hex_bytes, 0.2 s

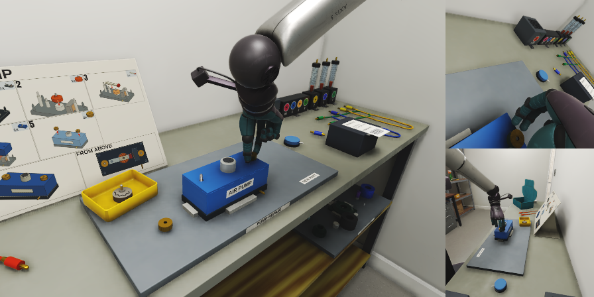R 74 271 534, 0 100 0, 34 0 94, 30, tips 15 24 124, 24 70 126, 7 70 125, -10 41 63, -21 40 57. Camera 369, 2 45 90, 100 -5 0

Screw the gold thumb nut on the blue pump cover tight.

8007FB7FC8117F8319ACF7FE7F380C80080080080080080080080080D7FD7FF812
